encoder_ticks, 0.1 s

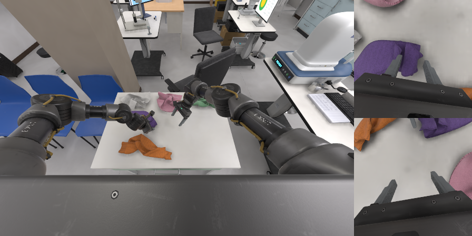R joints 69 -6 -115 29 -54 40 13, 552 1 850, -28 45 -85, 85 53 0, 88. L joints 66 33 -111 98 -33 -38 78, 515 183 831, 39 -16 -91, -82 -51 -26, 55. Torso joints 872. Base. Camera 120 0 1553, 53 0 -85, 0 -100 0
2834,1976,737,2375,1437,2499,2195,88,2797,2423,784,3158,1669,1617,2934,55,872,0,0,2048

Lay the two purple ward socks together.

2834,1975,736,2374,1438,2500,2195,88,2796,2423,784,3156,1671,1618,2931,55,872,0,0,2048
